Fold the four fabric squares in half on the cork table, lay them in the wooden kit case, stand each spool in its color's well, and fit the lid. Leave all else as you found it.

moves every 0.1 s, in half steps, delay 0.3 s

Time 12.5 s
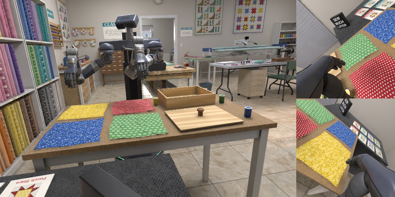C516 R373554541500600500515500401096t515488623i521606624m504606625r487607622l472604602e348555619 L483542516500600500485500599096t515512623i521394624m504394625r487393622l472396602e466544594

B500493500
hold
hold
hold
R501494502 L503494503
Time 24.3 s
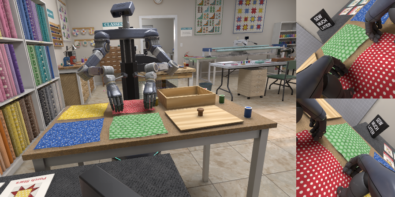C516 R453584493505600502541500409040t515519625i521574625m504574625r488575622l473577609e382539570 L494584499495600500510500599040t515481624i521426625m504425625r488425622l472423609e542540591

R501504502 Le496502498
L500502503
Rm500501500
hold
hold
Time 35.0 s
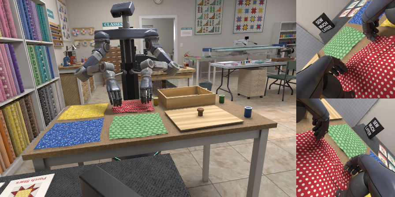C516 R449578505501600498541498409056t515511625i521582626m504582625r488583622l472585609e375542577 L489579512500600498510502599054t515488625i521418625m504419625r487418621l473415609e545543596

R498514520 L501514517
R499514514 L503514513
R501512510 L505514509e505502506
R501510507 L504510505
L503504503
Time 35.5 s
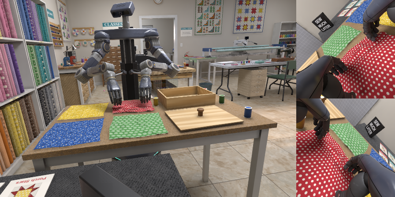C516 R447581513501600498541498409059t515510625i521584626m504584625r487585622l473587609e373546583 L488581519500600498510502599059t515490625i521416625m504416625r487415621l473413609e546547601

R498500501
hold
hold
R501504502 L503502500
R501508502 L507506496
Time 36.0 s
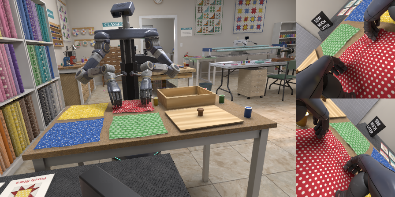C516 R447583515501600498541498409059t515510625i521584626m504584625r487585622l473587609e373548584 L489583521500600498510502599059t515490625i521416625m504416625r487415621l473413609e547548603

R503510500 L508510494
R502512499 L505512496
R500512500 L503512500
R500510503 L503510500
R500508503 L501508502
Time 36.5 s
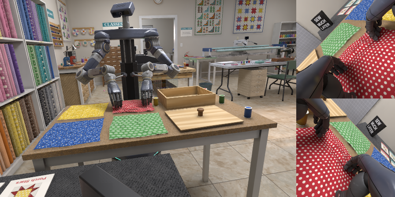C516 R448585514501600498541498409059t515510625i521584626m504584625r487585622l473587609e373548584 L490585519500600498510502599059t515490625i521416625m504416625r487415621l473413609e547548603

R500506503 L500506503
hold
Rr500497500l500498500 Lt500499500i500501500r500504500l500503500
Rt500507500i500497500m500498500r500494500l500494500 Lt501494500i500503500m500501500r500506500l500506500
Rt501513499i500494500m500497500 Lt500499500i500501500m500500501r500502500l500501500
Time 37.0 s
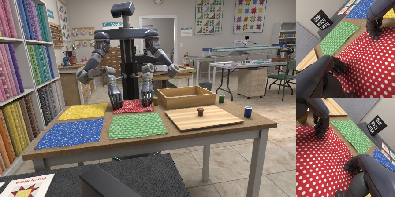C516 R448587514501600498541498409059t515510625i521584626m504584625r487585622l473587609e373549585 L490587519500600498510502599059t515490624i521416625m504416625r487415621l473413609e546549604

Rt501518498i500492499m500495499r500496500 Lt501494500i500502500m500501500r500503500l500503500
Rt501515498r500497500l499498500 Lt501500500i501500500m500501500r500498500l500497500
Ri500496500m500495500r500494500l500495500 Lt501496500i500502500r500503500l500503500
Rt500503500m500496501r500493500l500494500 Lt501486499i500507500m500503500r500503500l500503500
Rt500501500l500495500 Lt502477497i499511499m500506499
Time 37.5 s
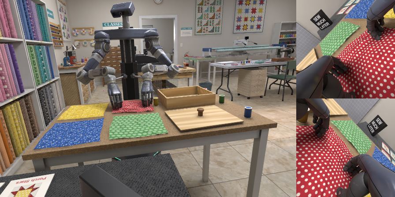C516 R448587515501600499541498409043t515520624i521577625m504580625r488579622l473580609e373549585 L490587519500600498510502599057t514489624i521418625m504417625r487420621l473418610e546548604

Ri500499500m500497500r500496500l500496500 Lt502477497i500510499m500506499r500503500l500503500
Rt500500501m500499500r500498500l500499500 Li500508499m500507499r500506500l500506500
Rt500497501i500502500m500501500r500503500l500503500 Lt500496500m500506500r500508500l500508500
Rt500494501i500504500m500504500r500507500l500507500 Lt499503501r500508500l500507500
Rt499493500i500505500m500504500r500508500l500508500 Lt499505501i500502500m500503500r500506500l500505500
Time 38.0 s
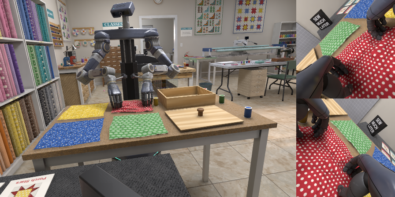C516 R448587514501600498541498409037t516522624i521574625m504575625r488572622l473573609e373549585 L490587519500600498510502599028t516469622i521428625m504423624r487423621l472422610e546549604

Rt499492500 Lt499504501r500504500l500504500
Rt499491500r500503500 Lt499505502i500500501m500501501
Rt499491500
Rt499491501 Lr500501500l500501500
Rt500494501i500498500m500498500r500499500l500498500 Lt500505501r500500501
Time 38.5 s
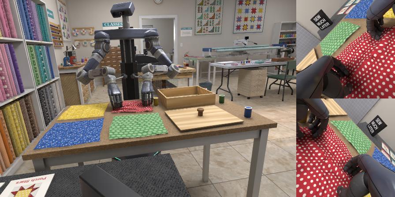C516 R448587514501600498541498409044t515519624i521579625m504579625r488579622l472582610e373549585 L490587519500600498510502599024t516470623i521431625m504429624r487434621l472431610e546549604

Rt500502500m500499500r500494500l500494500 Lt500508501i500496500m500497500r500495500l500495500
Rt501509500i500496500m500498500 Lt499512501i500493500m500494500r500490500l500490500
Rt501514498i500494499m500497499r500495500 Lt499513501i500492500m500494500r500489500l500489500
Rt501512498r500497500l500498500 Lt500513501r500493500
Rt500508499i500497500m500497500r500497500l500497500 Lt500511500
Rt500502500r500496500l500496500 Lt500511500
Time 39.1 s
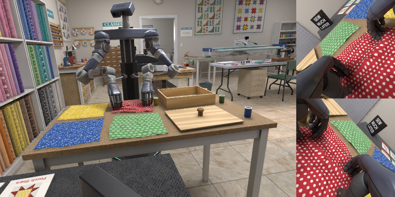C516 R448587514501600498541498409045t515517624i521577625m504578625r488575622l472577610e373549585 L490587519500600498510502599031t515473624i521428625m504427625r487429622l472427610e546549604

Rt500500501 Lt500510500
Rt500499500i500501500 Lt500506501i500502500m500501500r500501500l500501500
Rt500497500i500502500m500501500r500502500l500502500 Lt500497501r500506500l500505500
Rt500494500i500503500r500505500l500505500 Lt501487499i500506499m500503499
Rt500493501i500503500m500502500r500506500l500506500 Lt501480497i500509499m500505499
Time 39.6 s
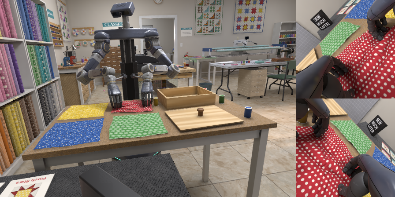C516 R448587514501600498541498409032t515525624i521572625m504574625r488570622l472572610e373549585 L490587519500600498510502599046t515484624i521423625m504423625r487422622l472421610e546549604

Rt500493501 Lt500499500i500499500m500500501r500497500l500497500
Rt500493501r500503500 Lt500508501m500498501
Rt500492501 Lt499513502i500494501
Lt500512501
Rt499492501 Lt500511501
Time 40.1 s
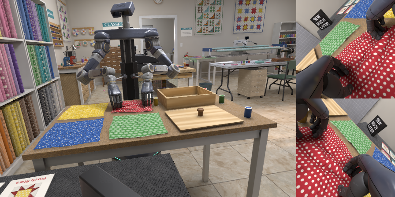C516 R448587514501600498541498409038t515522623i521575625m504575625r488575622l472578610e374549585 L490587519500600498510502599028t515472623i521430625m504427625r487427622l472425610e546549604

Rt499492501 Lt500511501
R500498503t499492501 L500498503
Rt499492501 Lt499509500
hold
Lt499503500
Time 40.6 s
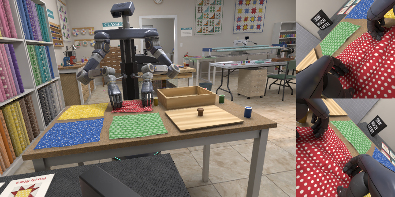C516 R448587514501600498541498409041t515520624i521576625m504576625r488577622l472578610e373549585 L490587519500600498510502599042t515481624i521424626m504424625r487424622l472422610e546549604

Rt500498500 Lt500501500
Rt500498500i500501500m500501500r500501500l500501500 L500500500t500501500i500498500m500498500r500497500l501498499
R500502500 L500500497t501500500
R500504500t501499500 L502500496503500500500t500499500r500498500l500498500
R500506503501500502500r500499500 L500504497t501500500i500501500m500501500l499500500
R500508503t501506499i500498500m500499500r500494500l500495500 L500506500500500500500t500494500i500504500m500502500r500507500l500507500
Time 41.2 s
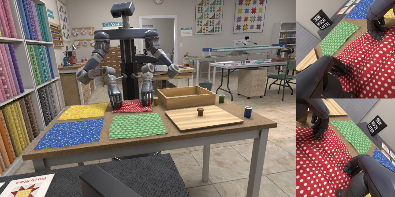C516 R448587514501600498541498409046t514514625i521576625m504576625r488577622l472578610e373549585 L490587519500600498510502599049t515488625i521424626m504424625r487424622l472422610e546548604

Rt501511499i500495500m500498500 Lt501488499i500506499m500503499
Rt501515498i500494500m500497500 Lt501484498i500507499m500504499
Rt501512499r500498500l500497500 L500506500t501487498r500503500l500502500
Rt501509499m500498500r500497500l500497500 L500506497t501492499m500502500r500503500l500503500
Rt501506500m500498500r500496500l500496500 Lt500498500m500502500r500504500l500504500
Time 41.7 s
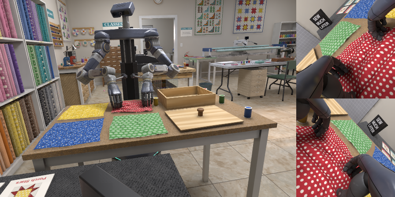C516 R448587514500600499541499409045t514515624i521574625m504576625r488573622l472575610e374549584 L490587518500600499510501599048t514488624i521426625m504424625r487427622l472425609e546548603

R500506497t502514498i500496499m500496499 Lt500492499i500504500m500504500r500504500l500504500
Rt503528493i500489497m500493498 Lt502478495i500511498m500507499
Rt505541485i499482494m501489497r500499500l500498500 Lt504465488i499519495m500511498r500502500l500502500
Rt504535486i499483495m501489498r500497500l500497500 Lt503470487i499520493m500511497r500504500l500504500
Rt502518492i500488497m500490499r500495500l500495500 Lt502482492i499516495m500510498r500506500l500506500
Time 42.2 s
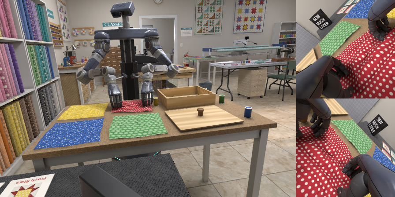C516 R448587515500600500541500409038t514518624i521570625m504573625r488569622l472571610e374549584 L490587518500600499510501599033t515478623i521431624m504428624r487432622l472430609e546548603

Rt502515493i500487496m500493499r500494500l501495500 Lt501488495i500513496m500509498r500507500l500507500
Rt502517492i500484495m500493498r500494500l501494500 Lt501488494i500515495m500506499r500506500l500506500
Rt502518491i499483494m500493498r500494500l500494500 Lt502487494i500517494m500505500r500505500l500505500
Ri499482493m500492498 Lt502486493i499518493m500505499r500505500l500505500
Rt503520490i499481493m500492498r500496500l500496500 Lt502485492i499519493m500505499r500504500l500504500
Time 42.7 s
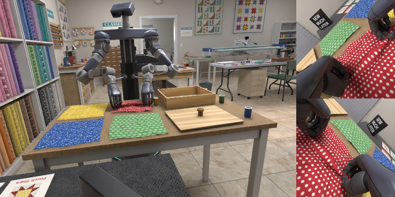C516 R447587514500600499541499409000t517548618i521560623m504559623r488563622l472565610e374549585 L490588518500600499510501599000t517449616i520443623m504445621r487439622l472437609e546548603

Rt503520489m501492497 Lt503484491i499520492m501505499r500504500l500504500
Rt503521488i500480492m501491497r500497500l500498500 Lt498512508i499501501m500498504r500506500l501505500
Rt503522488i500479492l500498500 Lt499512508i498497502m500499504r500506500l501505500
Rm500491496r500498500 Lt500509507i502498501m500501503l500505500
Rt503522488i496480492m500490496r500498500l500498500 Lt500506504m500503501l500503500
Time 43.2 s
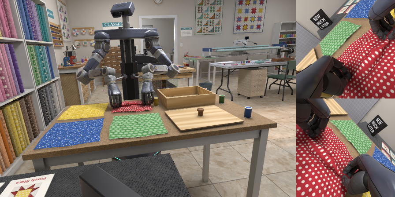C516 R448587514500600499541498409000t517548619i520559625m504557624r488556622l472558610e374549585 L491587518499600499510501599000t516447617i523445624m504450622r487447622l472445609e546548603

Ri494480492r500498500l500498500 Lt500504503m500504500
Rt504523487i497479491m501490496r500498500l500498500
Ri499478490m501489495r500498500l500498499 Lt500502502m500501500
Rt505525486r500498500l500498499 Lt501494497i499508497m500504498
Ri499478490 Lt502479489i499516494m501508496
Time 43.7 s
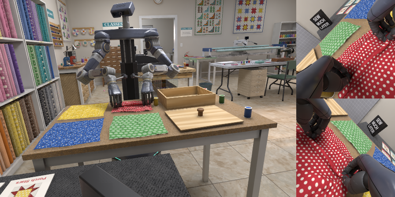C516 R448587514501600498541498409000t514549619i520557625m504556624r488553622l472555610e374549585 L490587518499600499510501599000t515451623i521442626m504452626r487453622l472451609e546548603

Lt505468478i498524489m501512493
Rm501488495
Lt504472481i497523490
Rr500499500 Lm500510494
Ri499477489l501499500 Lt504475483i497522490
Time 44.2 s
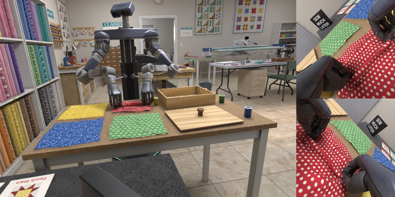C516 R448587514501600499541498409000t514549620i521557626m504556625r488550622l472552609e374549585 L491587518500600499510501599000t516447621i522442626m505454625r487453622l472451609e546548603

Rm500488494 L498500504t502486491i497516493m500503497r500496500l499496500
L500492503500500500500t501504500i498508497m500494500r500493500l500493500
Rt506525485 L498480501t500523504i499495499m500484501r499481502l500483500
L498472501t499516504i500502499m499491501r500493500l500494500
L497474500t499521504i500493500m500488502r501490499l500491500
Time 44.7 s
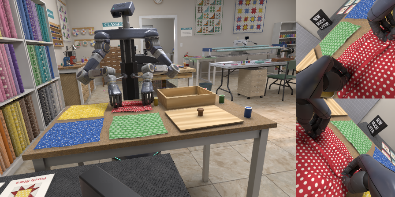C516 R448587514501600499541498409000t514549620i520556626m504556625r488549622l473551609e374549585 L490587518499600499510501599000t516447620i521442626m505454624r487451622l472449609e546548603

L497480500t499508501i500497501m500493501r501498499l501496500
L496486501t500513500i500489500m500486500r500491499l501490500
Lt500515500i500485500m500485500r500486500l501487500
Li500487500m500487500r500489500l500488500
L500502500r500492500l500492500
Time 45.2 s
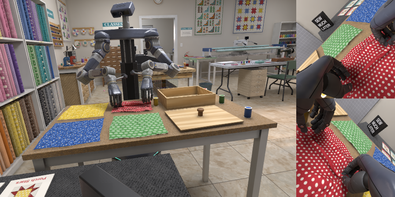C516 R448587514501600499541498409000t514549620i520557626m503556625r488549622l473551609e374549585 L490581518499600499510502599015t515469624i521437625m504440625r488436622l472436609e547547601

L500504500
L500506500m500499500
L498506501
L498506501
L498506501
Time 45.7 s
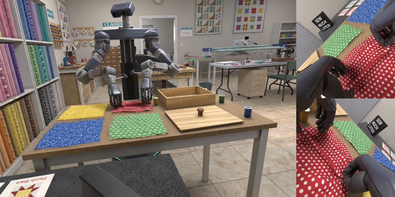C516 R448587514501600499541498409000t514549620i520557626m503556625r488549622l473551609e374549585 L490581518499600499510502599045t515483624i521423626m504423625r487422622l473421610e546546601

L500508500
L500508500
L500506500
hold
hold
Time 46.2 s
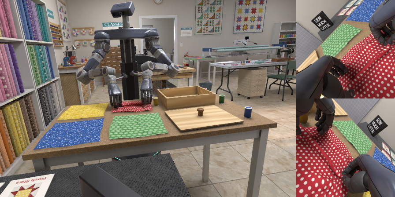C516 R448587514501600499541498409000t514549620i520557626m503556625r488549622l473551609e374549585 L490583518499600499510502599046t515484624i521423626m504423625r487422622l473421610e546547601

L498500501
hold
hold
L500502500
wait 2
L498500501
L500506500
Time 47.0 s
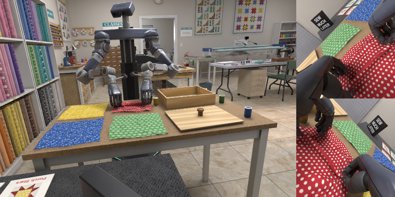C516 R448587514501600499541498409000t514549620i520557626m503556625r488549622l473551609e374549585 L490584518499600499510502599046t515484624i521423626m504423625r487422622l473421610e546548602

L499512498
L499512498e502498499
L500510500
L501506502
L498504501
hold
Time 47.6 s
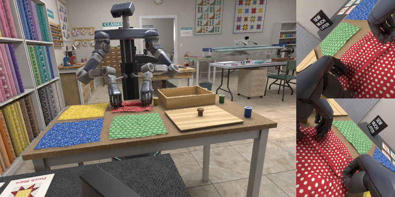C516 R448587514501600499541498409000t514549620i520557626m503556625r488549622l473551609e374549585 L490586518499600499510501599046t515484624i521423626m504423625r487422622l473421610e546548602

hold
Lt501495500i500505500m500504500r500504500l500502500
Lt501488500i500513500m500512500r500512500l500510500
Li500513500m500512500r500512500l500510500
Lt501487500i500509500m500512500r500512500l500510500
Lt500502500i500506500m500505500r500505500
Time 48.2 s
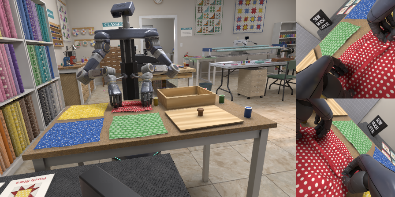C516 R448587514501600499541498409000t514549620i520557626m503556625r488549622l473551609e374549585 L490587518499600499510501599044t514483624i521424626m504424625r487423622l473421610e546548602

Lt501491498i500505499m500502499r500508500l500508500
L500504500t502475492i499513495m500505497r500507500l500509500
Lt504461485i499519492m500509496
Lt504466483i499517492m500509496
Lt503476488i500514494m500506498r500502500l500502499
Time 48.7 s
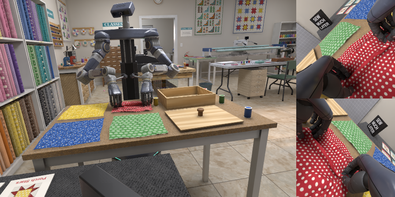C516 R448587514501600499541498409000t514549620i520557626m503556625r488549622l473551609e374549585 L490587518499600499510501599019t515474624i521440625m504438625r487440622l472437610e546548602

Lt503479490i500513495m500503500r500502500l500502500
Lt502484493i500512496m500501501r500502500l500502500
Lt501491497i498510498m500501501r500503500l500503500
Lt501496499i498508498m500500501r500503500l500503500
Lt501499500i499506499m500500501r500503500l500503500
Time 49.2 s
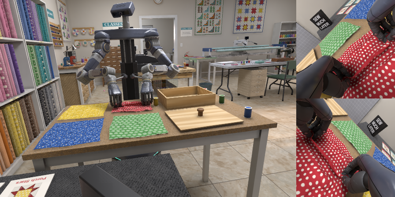C516 R448587514501600499541498409000t514549620i520557626m503556625r488549622l473551609e374549585 L490587518499600499510502599000t515456620i522445624m504446622r487445622l472443609e546548602

Lt501500501i500504499r500503500
Lm500500501
Lt503487495i499510496m500503499l500501500
Lt505474487i498517492m501507497
Lt505469483i498520490m501508496
Lt505470483m501508496r500501500l501501500
Lt505470483i497521490
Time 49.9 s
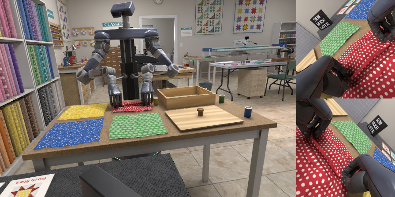C516 R448587514501600499541498409000t514549620i520557626m503556625r488549622l473551609e374549585 L490587518499600498510502599000t515459622i521447625m504447624r487450622l472448609e546548602

L500500500m500509496r500501500l500502500
R496498498 L500494500i498522490r500501500
R497490497 L500486500t505469483r500501500
R499480496 L500478500i498523489m501509496r500501500l500501500
R500472497 L500474500t506468482
R499468496 L501470502i498524489m500510496
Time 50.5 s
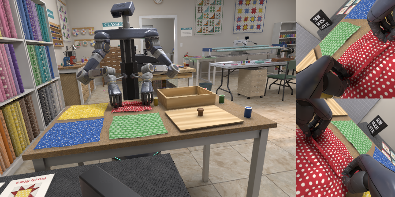C516 R448587514501600499541499409000t514549620i520557626m503556625r488549622l473551609e374549585 L490587518499600499510501599000t515457622i521447625m504448624r487452622l472450610e546548602

R499466496 L501468502m500510495
R499466493 L502468499t506467481m500510495
R499466490 L502466496i498524488m501510495
R501464489 L502466496
R501462489e499474474 L502464493t506466481i498525488m502510495e506476479
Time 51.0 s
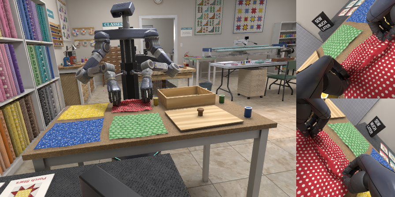C516 R448580513500600499541499409000t513549620i520557626m503555625r488549622l473551609e374546581 L490580517499600498510502599000t514457622i521448626m504449624r487453622l472451609e546546600

R501464489 L502464493502500499500
R501464486 L502464490
R501466486 L504466489t506466480
R501466486 L505466488
R501468486 L504468486
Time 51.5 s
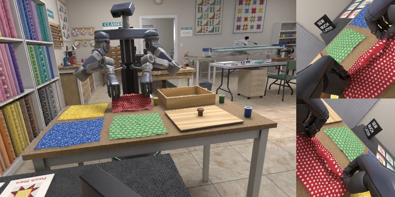C516 R448570509500600499541499409000t513549620i520557626m503555625r488549622l473551609e374541576 L490571515500600499510501599000t514457623i521448626m503450624r487453622l472451609e547541595

R500468484501500502500 L504468486
R501472486 L505472488
R501474486 L505474488
R500478487 L504478489
R501482489 L504480489500500500500
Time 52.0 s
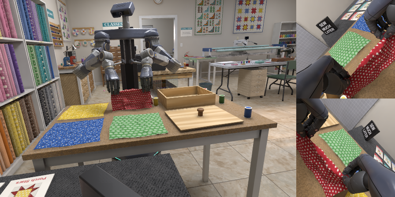C516 R448562505500600499541499409000t513549620i520557626m503555625r488549622l473551609e375535570 L491563512500600499510501599000t514457623i521447626m503450625r487453622l472451609e547536590

R500488494 L503488495
hold
hold
hold
hold
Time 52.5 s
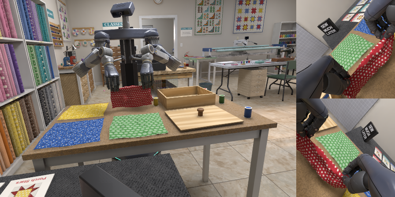C516 R449556501500600500541500409000t513549620i520557626m503555625r488549622l473551609e377532567 L491556508500600500510500599000t514457623i521447626m503450625r487453622l472451609e546532587

R495506504 L498504504
R492510506 L497508505
R489512509 L492512509
R488514510e489506509 L492514512
R490516513e488506510 L492516515
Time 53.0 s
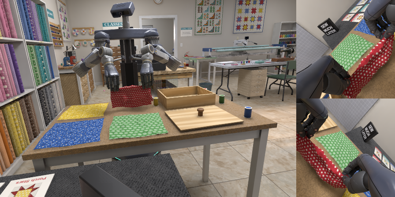C516 R449556501500600500541500409000t513549620i520557626m503555625r488549622l473551609e377532567 L491556508500600500510500599000t514457623i521447626m503450625r487453622l472451609e546532587

R492518515 L494518515
R493520519499500498500 L496520519497500500500e506512513
R492522522496500498500 L497522524494500500500
R492524528493500498500 L498524528493500501500
R493526532492500496500 L497526531493500501500
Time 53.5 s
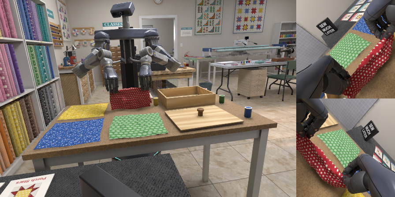C516 R447560503500600500541500409000t513549620i520557626m503555625r488549622l473551609e374534570 L489560510500600500510500599000t514457623i521447626m503450625r487453622l472451609e546535589

R493526535492500496500 L497528534493500501500
R493528535492500496500 L497528537490500501500
R493528538492500496500 L495530538490500501500
R493528538492500496500 L495530538491500502500
R494528536493500498500e492528549 L495528538493500501500e502528543
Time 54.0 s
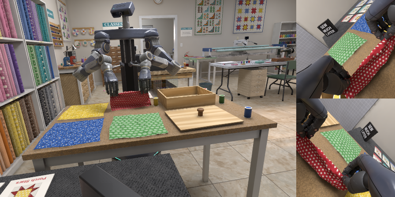C516 R445567511503600494541493409000t513549620i520557626m503555625r488549622l473551609e371543579 L488567517499600494510506599000t514457623i521447626m503450625r487453622l472451609e548542596

R494526534496500498500e492522543 L496526535494500500500
R495524531 L496526532
R495524531 L496526532
R495522528 L496524529
R494522526 L496520527
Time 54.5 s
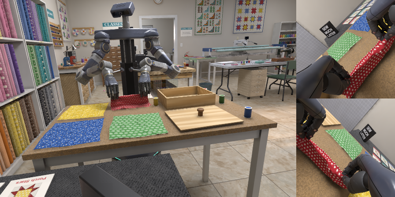C516 R444575520506599487541486410000t513549620i520557626m503555625r488549622l473551609e369551593 L486575526499599486510514598000t514457623i521448626m503450624r487453622l472451609e548550608

R495520525 L498520525
R495520525 L498520525
R495518522 L498518523
R496516519 L498514520
R496514517 L499512517
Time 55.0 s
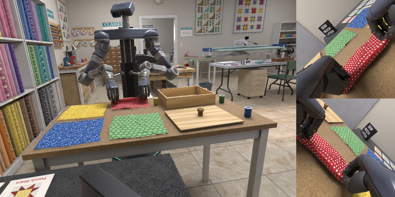C516 R443581526506599487541486410000t513549620i520557626m503555625r488549622l473551609e369556603 L485581533498599486510514598000t514457623i521448626m503450624r487453622l472451609e546556617

R497510515 L499512514
R498506510 L501506510
L500502506e504498499
hold
hold
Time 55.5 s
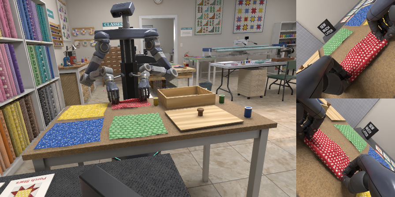C516 R442585532506599488541486410000t513549620i520557626m503555625r488549622l473551609e369559610 L484585538498599486510514598000t514457623i521447626m503450625r487453622l472451609e545558623

Ri500477490 Lt506467481
Rt505515492i500485493m501495496r499505500l499505501 Lt504477488i499516492m502503497r500495500l499495500
Rt502493501i501500498m501506499r499515501l498512501 Lt502500498i500498498m501490500r500490500l498485501
Rt502478504i501511499m501513500r500517500l500519500 Lt500517501i499485500m500482500r499480500l500479501
Rt502474505i500512500m501513501r501511499l501514500 Lt499522503i497483500m501483501r500485500l501485500
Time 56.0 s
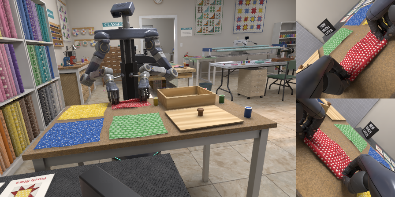C516 R442586532506599488541486410000t513549620i520557626m503555625r488549622l473551609e369559610 L484586539499599486510514598000t514457623i521447626m503450625r487452622l472451609e546558623

Rt500480504i500511501r501508499l501508500 Lt500520503i498485500m501489501l501492499
Rt500492501m500503500l500503500 Lt500507501i499494500m501496501r501495500l501496499
Rt500499500i500501500 Li499499500
hold
Lt500499500m500501500
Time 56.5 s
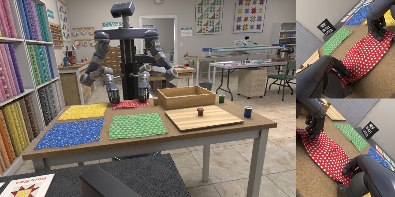C516 R442586532506599488541486410029t515525624i521569625m504569625r488567621l472570610e369559610 L485586539499599486510514598029t515475625i522431626m504431625r487434622l472431610e546558623

R500496503t500498500i500502500m500502500r500503500l500503500 L501498502t500502500i500498500m500498500r500497500l500498500
R500486503 L501486502
R501474502t500496500i500504500m500504500r500504500l500504500 L501474502t500503500i500497500m500497500r500497500l500497500
R501464502t500495500i500505500m500505500r500504500l500505500e495490478 L500464500t500505500i500495500m500495500r500495500l500495500
R502458499e495488473 L502460499t500503500i500497500m500497500r500497500l500497500
R500458497t500493500i500506500m500506500r500506500l500506500e497488469 L500458497t500507500i500493500m500493500r500493500l500493500
